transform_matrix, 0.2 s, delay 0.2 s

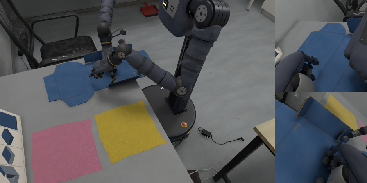R 400 -34 797, 0 1 -100, 6 100 1, 18, tips 16 24 105, 17 69 106, 7 44 73, -9 40 65, -21 39 59. L 484 56 847, 4 -2 -100, -91 41 -5, 69, tips 17 11 123, 15 -104 124, 6 -44 74, -10 -40 66, -22 -39 60. Base. Camera 621 798 1633, -27 -58 -77, -93 36 6
right matrix: -0.998 0.056 0.002 0.400 0.056 0.998 0.007 -0.034 -0.001 0.007 -1.000 0.797; gripper: 0.018; thumb: 0.016 0.024 0.105; index: 0.017 0.069 0.106; middle: 0.007 0.044 0.073; ring: -0.009 0.040 0.065; little: -0.021 0.039 0.059
left matrix: -0.406 -0.913 0.044 0.484 -0.914 0.406 -0.025 0.056 0.005 -0.051 -0.999 0.847; gripper: 0.069; thumb: 0.017 0.011 0.123; index: 0.015 -0.104 0.124; middle: 0.006 -0.044 0.074; ring: -0.010 -0.040 0.066; little: -0.022 -0.039 0.060
base: 0.000 0.000 0.000

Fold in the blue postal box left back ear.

right matrix: -0.998 0.057 -0.001 0.400 0.057 0.998 0.003 -0.036 0.001 0.003 -1.000 0.792; gripper: 0.020; thumb: 0.016 0.022 0.106; index: 0.017 0.072 0.107; middle: 0.007 0.044 0.072; ring: -0.010 0.040 0.065
left matrix: -0.396 -0.917 0.045 0.478 -0.918 0.395 -0.025 0.063 0.005 -0.052 -0.999 0.843; gripper: 0.067; thumb: 0.017 0.008 0.123; index: 0.015 -0.106 0.124; ring: -0.010 -0.040 0.067; little: -0.021 -0.039 0.059
